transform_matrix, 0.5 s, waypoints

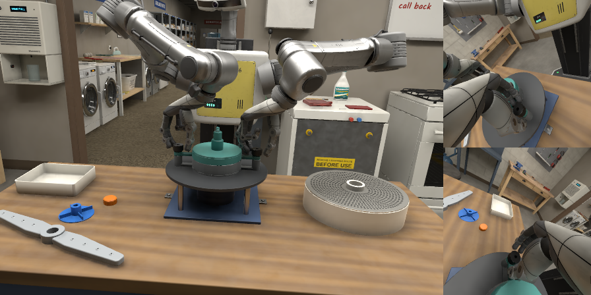R 551 -98 977, 0 0 -100, -49 -87 0, 38, tips 14 24 134, 26 78 135, 6 78 135, -11 43 71. L 552 112 976, 1 -1 -100, 48 88 0, 38, tips 14 -24 134, 26 -77 135, 7 -78 135, -11 -43 71. Base. Camera 1382 57 1245, -95 -5 -31, -6 100 4
right matrix: 0.870 -0.493 -0.002 0.551 -0.493 -0.870 0.002 -0.098 -0.003 -0.001 -1.000 0.977; gripper: 0.038; thumb: 0.014 0.024 0.134; index: 0.026 0.078 0.135; middle: 0.006 0.078 0.135; ring: -0.011 0.043 0.071
left matrix: -0.876 0.482 0.006 0.552 0.482 0.876 -0.008 0.112 -0.008 -0.004 -1.000 0.976; gripper: 0.038; thumb: 0.014 -0.024 0.134; index: 0.026 -0.077 0.135; middle: 0.007 -0.078 0.135; ring: -0.011 -0.043 0.071
base: 0.000 0.000 0.000

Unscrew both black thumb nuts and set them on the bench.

right matrix: 0.076 -0.997 -0.005 0.551 -0.997 -0.076 0.010 -0.100 -0.010 0.004 -1.000 0.977; thumb: 0.014 0.023 0.134; index: 0.026 0.078 0.136; ring: -0.011 0.044 0.071
left matrix: -0.081 0.997 -0.002 0.552 0.997 0.081 0.003 0.110 0.003 -0.002 -1.000 0.976; thumb: 0.014 -0.023 0.134; middle: 0.007 -0.079 0.135
